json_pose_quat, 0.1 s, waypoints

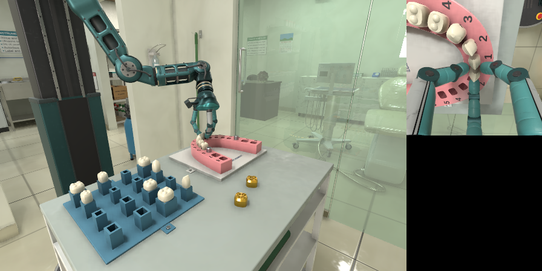R 403 262 64, 2 -8 -100, -81 59 -6, 21, tips 0 -18 152, 17 10 153, -16 10 152. Base. Camera 875 -359 321, -58 75 -32, 79 61 -2
{"arm": {"position": [0.403, 0.262, 0.064], "rotation": [0.010, 0.453, -0.890, 0.039], "gripper": 0.021, "thumb": [0.000, -0.018, 0.152], "index": [0.017, 0.010, 0.153], "middle": [-0.016, 0.010, 0.152]}, "base": [0.000, 0.000, 0.000]}

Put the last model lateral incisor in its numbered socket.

{"arm": {"position": [0.403, 0.262, 0.094], "gripper": 0.033, "thumb": [0.000, -0.025, 0.153], "index": [0.022, 0.013, 0.153], "middle": [-0.022, 0.013, 0.152]}}
